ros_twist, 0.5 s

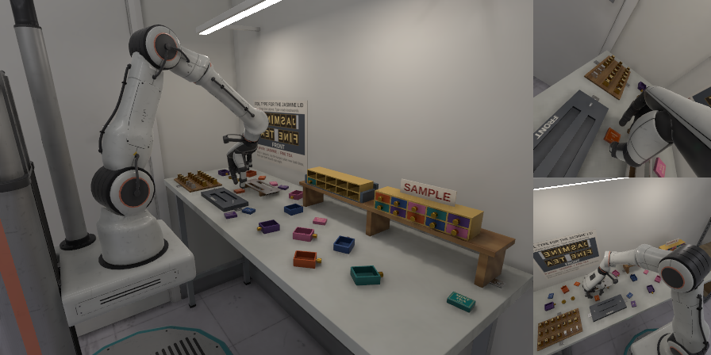R 525 261 46, 1 1 -100, 8 100 1, 23, tips 21 36 177, 21 98 178, 9 62 106, -14 57 94, -31 56 84. Base. Camera -42 -792 405, 54 80 -28, 82 -57 -4

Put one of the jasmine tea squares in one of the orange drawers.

twist: {linear: {x: 0.002, y: -0.001, z: -0.051}, angular: {x: 0.00, y: 0.00, z: 0.00}}
gripper: {position: 0.022}
thumb: {thumb_x: 0.000, thumb_y: 0.000, thumb_z: 0.000}
index: {index_x: 0.000, index_y: 0.000, index_z: 0.000}
middle: {middle_x: 0.000, middle_y: 0.000, middle_z: 0.000}
ring: {ring_x: 0.000, ring_y: 0.000, ring_z: 0.000}
little: {little_x: 0.000, little_y: 0.000, little_z: 0.000}
cmd_vel: {linear: {x: 0.000, y: 0.000}, angular: {z: 0.000}}
